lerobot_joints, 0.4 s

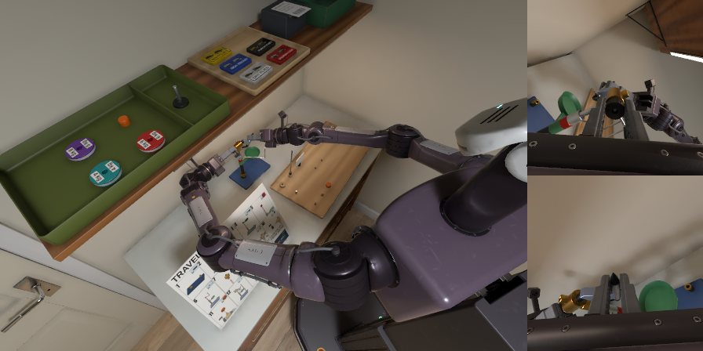R joints 67 5 -81 52 -10 -5 -63, 735 162 217, 64 68 -35, 29 -64 -71, 12. L joints 59 46 -76 45 0 68 -57, 690 267 235, 42 -91 0, -50 -23 83, 24. Torso joints 836. Base. Camera 15 390 988, 55 -20 -81, -41 -91 -5
{"right_j1.pos": 66.6, "right_j2.pos": 4.9, "right_j3.pos": -80.9, "right_j4.pos": 52.3, "right_j5.pos": -10.4, "right_j6.pos": -4.6, "right_j7.pos": -63.0, "right_grip.pos": 11, "left_j1.pos": 58.6, "left_j2.pos": 45.7, "left_j3.pos": -75.9, "left_j4.pos": 45.3, "left_j5.pos": 0.0, "left_j6.pos": 68.4, "left_j7.pos": -57.1, "left_grip.pos": 22, "t1.pos": 835.5, "forward.pos": 0.0, "left.pos": 0.0, "turn_left.pos": 0.0}

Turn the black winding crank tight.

{"right_j1.pos": 66.5, "right_j2.pos": 4.9, "right_j3.pos": -80.8, "right_j4.pos": 52.3, "right_j5.pos": -10.2, "right_j6.pos": -4.8, "right_j7.pos": -62.8, "right_grip.pos": 0, "left_j1.pos": 58.9, "left_j2.pos": 45.5, "left_j3.pos": -79.3, "left_j4.pos": 44.9, "left_j5.pos": 8.4, "left_j6.pos": 68.4, "left_j7.pos": -68.2, "left_grip.pos": 35, "t1.pos": 835.5, "forward.pos": 0.0, "left.pos": -0.1, "turn_left.pos": 0.0}
